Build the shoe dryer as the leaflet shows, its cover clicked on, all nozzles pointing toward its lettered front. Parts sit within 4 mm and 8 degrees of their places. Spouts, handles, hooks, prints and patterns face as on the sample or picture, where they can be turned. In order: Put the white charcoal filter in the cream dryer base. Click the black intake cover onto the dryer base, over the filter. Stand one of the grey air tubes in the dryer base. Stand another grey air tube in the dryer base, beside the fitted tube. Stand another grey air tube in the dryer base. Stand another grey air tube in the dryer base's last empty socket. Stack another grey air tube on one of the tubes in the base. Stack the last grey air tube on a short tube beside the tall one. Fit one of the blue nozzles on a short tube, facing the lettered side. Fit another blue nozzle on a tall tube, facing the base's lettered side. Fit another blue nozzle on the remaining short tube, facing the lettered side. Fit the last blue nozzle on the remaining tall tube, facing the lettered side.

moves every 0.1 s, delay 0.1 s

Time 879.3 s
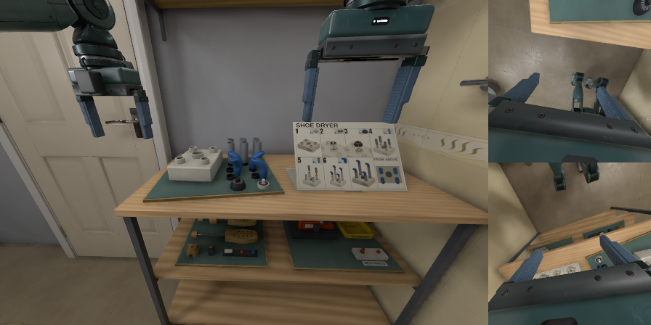C522 R541509316500600501401500514110e576477254 L434520340500600500599500485110e403489275 E508522

hold
R500499500 L500499500
R500495500e500495500 L500495500e500495500
R500489500e500489500 L500489500e500489500
R500484500e500483500 L500484500e500483500
R500480500e500480500 L500480500e500480500
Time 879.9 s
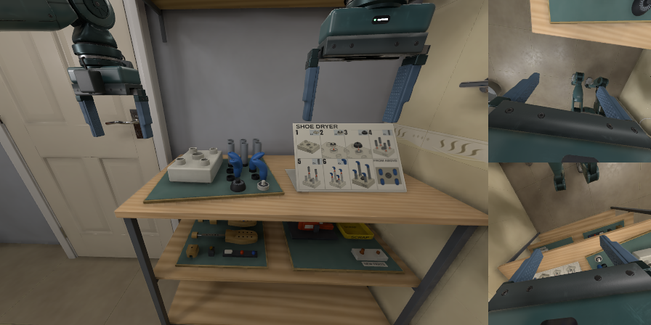C522 R541508316500600501401500514110e576476254 L434520340500600500599500485110e403488275 E508522

R500476500e499479501 L500476500e501478500
R500475500e498479501 L500474500e502478500
R500476500e498479501 L500476500e502479500
R500478500e499480500 L500479500e501479500
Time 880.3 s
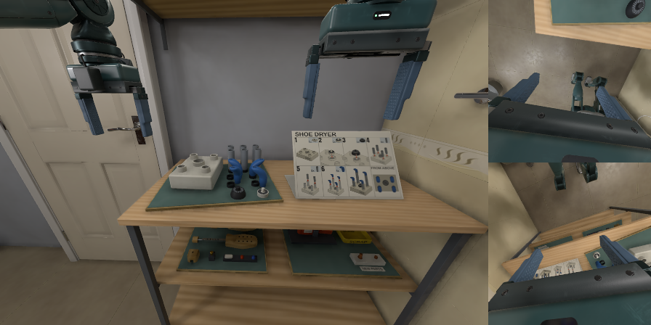C522 R541507316500600501401500514110e575476254 L434518340500600500599500485110e404487275 E508522

R500481500e501480500 L500481500e500480500
R500481500e501480500 L500480500e499480500
R500480500e501479500 L500480500e499480500
R500479500e500479500 L500479500e500479500
